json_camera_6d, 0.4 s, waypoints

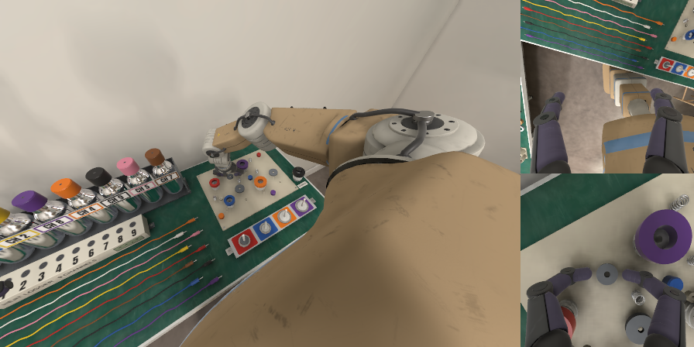R -146 9 843, 0 32 95, 100 -2 1, 41, tips 0 -29 130, 0 28 131. L -329 165 144, 0 63 77, 65 -59 48, 126, tips 0 75 146, 0 -74 147. Base. Head -49 51. Camera 665, 0 -63 -77
{"right": {"position": [-0.146, 0.009, 0.843], "rotation": [-0.019, -0.949, 0.316, 1.000, -0.017, 0.010], "gripper": 0.041, "thumb": [0.000, -0.029, 0.130], "index": [0.000, 0.028, 0.131]}, "left": {"position": [-0.329, 0.165, 0.144], "rotation": [-0.759, -0.505, 0.412, 0.651, -0.587, 0.481], "gripper": 0.126, "thumb": [0.000, 0.075, 0.146], "index": [0.000, -0.074, 0.147]}, "base": [0.000, 0.000, 0.000], "head": [-0.861, 0.883]}

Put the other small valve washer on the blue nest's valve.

{"right": {"position": [-0.147, 0.013, 0.846], "rotation": [-0.019, -0.950, 0.313, 1.000, -0.015, 0.013], "gripper": 0.041, "thumb": [0.000, -0.029, 0.130], "index": [0.000, 0.029, 0.131]}, "left": {"position": [-0.329, 0.165, 0.144], "rotation": [-0.759, -0.505, 0.411, 0.651, -0.587, 0.481], "gripper": 0.126, "thumb": [0.000, 0.075, 0.146], "index": [0.000, -0.074, 0.147]}, "base": [0.000, 0.000, 0.000], "head": [-0.860, 0.882]}
